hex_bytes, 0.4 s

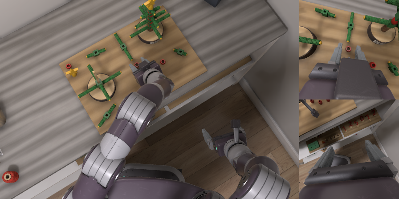R 248 1193 168, -17 80 57, 96 0 29, 94. L -38 1289 438, -40 69 61, 84 1 54, 41. Base. Camera 2163, 1 97 22, 100 -1 0

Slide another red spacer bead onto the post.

7FE7FE7FD80080080000080080981C8008008008F3800800800
